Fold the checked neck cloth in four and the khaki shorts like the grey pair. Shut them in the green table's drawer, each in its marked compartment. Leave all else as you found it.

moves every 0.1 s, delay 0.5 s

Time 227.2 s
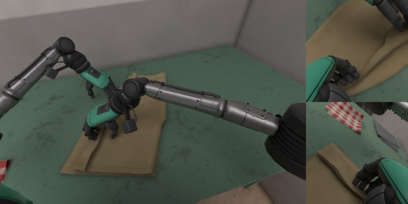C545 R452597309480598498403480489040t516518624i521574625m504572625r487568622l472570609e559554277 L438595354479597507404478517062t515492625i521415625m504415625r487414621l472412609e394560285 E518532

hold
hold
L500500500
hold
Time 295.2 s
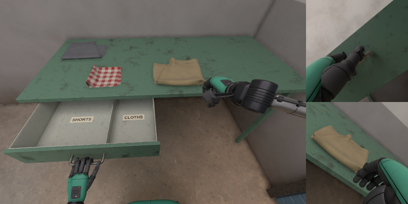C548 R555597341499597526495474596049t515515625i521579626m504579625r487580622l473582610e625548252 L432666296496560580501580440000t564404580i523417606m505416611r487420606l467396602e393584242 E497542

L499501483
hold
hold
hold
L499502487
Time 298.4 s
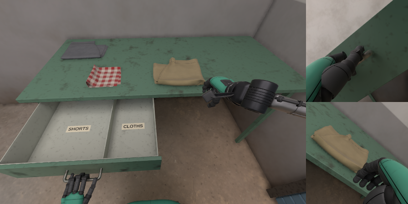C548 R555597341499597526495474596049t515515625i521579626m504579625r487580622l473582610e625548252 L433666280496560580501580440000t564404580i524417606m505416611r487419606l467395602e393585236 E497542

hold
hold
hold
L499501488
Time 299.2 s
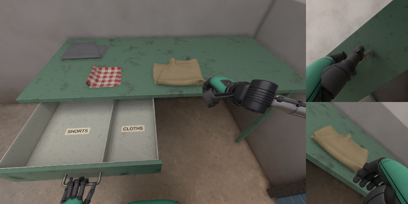C548 R555597341499597526495474596049t515515625i521579626m504579625r487580622l473582610e625548252 L433666277496560580501580440000t564404580i524417606m505416611r487419606l467395602e393586234 E497542

hold
L499501488
L499501483
L499501483
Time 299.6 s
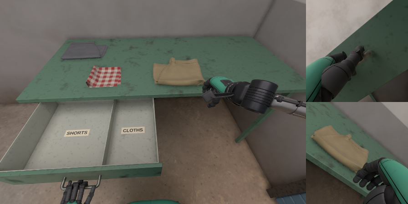C548 R555597341499597526495474596049t515515625i521579626m504579625r487580622l473582610e625548252 L433666274496560580501580440000t564404580i524417606m505416611r487419606l467395602e393586233 E497542

hold
hold
hold
L498501497
L498500500
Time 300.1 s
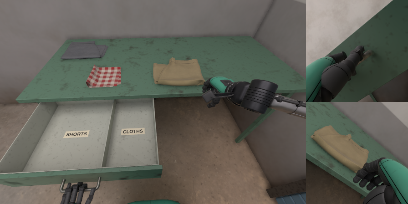C548 R555597341499597526495474596049t515515625i521579626m504579625r487580622l473582610e625548252 L433666272496560580501580440000t564404580i524417606m505416611r487419606l467395602e393586232 E497542

L498498502
L498497503r500501500
L498494503i500500499
L499490502
L500487502i500500499l500501501
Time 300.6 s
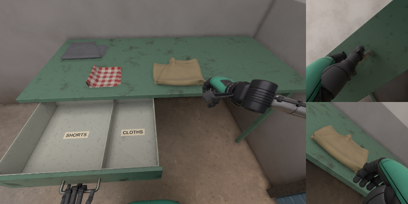C548 R555597341499597526495474596049t515515625i521579626m504579625r487580622l473582610e625548252 L433666271496560580501580440000t564404580i524417606m505416611r487420606l467395602e393586231 E497542

L500485501i500501500
L500486500
L500488500
L500493500
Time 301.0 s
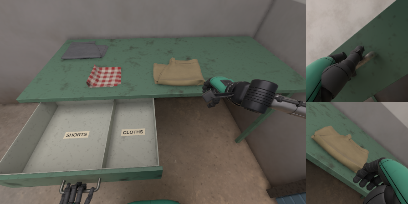C548 R555597341499597526495474596049t515515625i521579626m504579625r487580622l473582610e625548252 L433664273496559580502581441000t564404580i523419605m505416611r487421606l466399604e393586232 E497542

hold
hold
hold
L500492500499500500500
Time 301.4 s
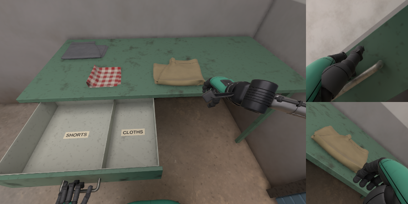C548 R555597341499597526495474596049t515515625i521579626m504579625r487580622l473582610e625548253 L433659273496559581503581441000t564404580i523420605m505416611r487421606l467400604e390582232 E497542

L500483501497500500500
L499472503495500500500
L499463506494500499500
L499458508493500499500
L500458510492500499500
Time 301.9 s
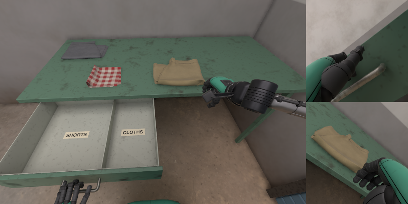C548 R555597341499597526495474596049t515515625i521579626m504579625r487580622l473582610e625548253 L433657273496559581503581441000t564404580i523420605m505416611r487421606l467399604e389581232 E497542

L500460512491500499500
L500461515491500499500
L502462519491501499500
L503464523490501499500
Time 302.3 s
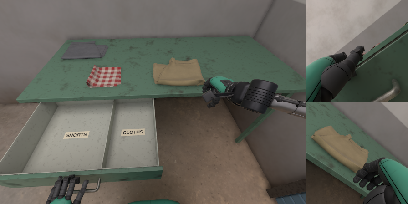C548 R555597341499597526495474596049t515515625i521579626m504579625r487580622l473582610e625549253 L433645275496565576504576435000t564404580i523420605m505416611r487421606l467399604e382571231 E497542

L503472522491500499500
L502484513
L501495504499500500500
hold
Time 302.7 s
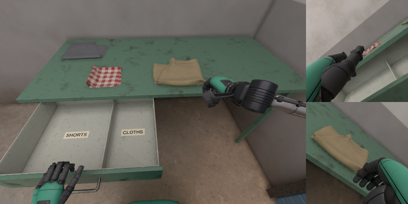C548 R555597341499597526495474596049t515515625i521579626m504579625r487580622l473582610e625549253 L433629280496575566504566425000t564404580i523420605m505416611r487421606l467399604e375554227 E497542

hold
hold
hold
Lt507509506i499497506m500499501
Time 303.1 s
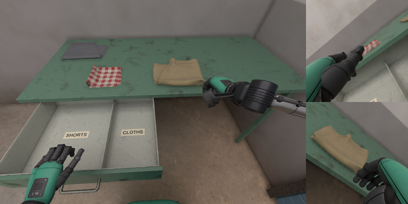C548 R555597341499597526495474596049t515515625i521579626m504579625r487580622l473582610e625549252 L434620287497581558505558419000t564404580i523420605m505416611r487421606l467399604e373541223 E497542

Lt511537524i499489516m500496504r500497504
Lt494568540i498479518m500487511r500488511l502498499
Lt457587537i498482511m500485511r500479514l504497499
Lt443570520i499489503m500485508r501481510l505497498
Lt460542503r501486504
Lt484519497i500498500m500495501
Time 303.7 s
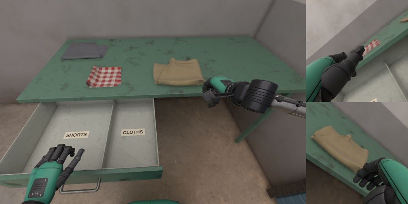C548 R555597341499597526495474596049t515515625i521579626m504579625r487580622l473582610e625549253 L434620286497581559504559419000t565405580i523420605m505416611r487421606l467399604e373541223 E497542

Lt492507498r500497500
hold
B501498500
B505490497
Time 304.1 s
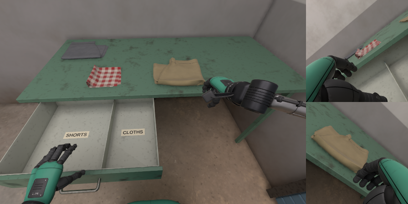C548 R555597341499597526495474596049t515515625i521579626m504579625r487580622l473582610e625549253 L434620286497581559504559419082t536494626i521396624m504398624r487400621l471398603e373541223 E497542

B510476492
B514463488
B515459488
B513466490
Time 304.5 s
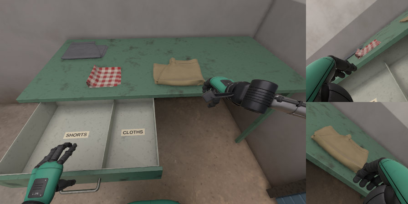C548 R555597341499597526495474596049t515515625i521579626m504579625r487580622l473582610e625549253 L434620286497581559504559419096t517512623i521395625m504393625r488394622l473399604e373541223 E497542

B507482495
hold
hold
hold
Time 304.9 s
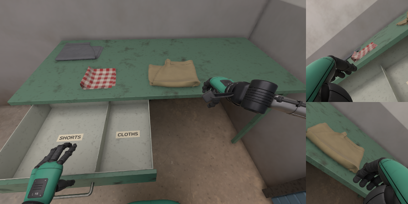C548 R556596341499597526495474596049t515515625i521579626m504579625r487580622l473582610e627549253 L434620287497581559505559419096t515512623i521396625m504393625r488394622l473399604e375541223 E497542

hold
hold
hold
hold
